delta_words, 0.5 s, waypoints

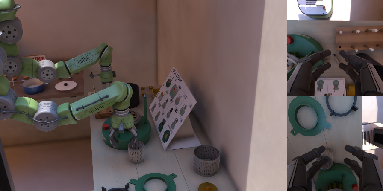R -107 875 1167, 0 100 0, -100 0 -2, 46, tips 18 -31 147, 18 31 147, -18 31 146, -18 -31 146. L -216 875 1615, 1 100 0, -15 0 99, 20, tips 18 18 146, 18 -18 146, -18 -18 146, -18 18 146. Base. Camera 1034, -1 48 88, 100 2 0

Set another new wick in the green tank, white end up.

R right 1 close 1t500500500i500500501m500500500r500500500 L left 51 down 56 away 12 ccw 1 tipleft 1t500500500i500501500m500500500r500500500 B500500500
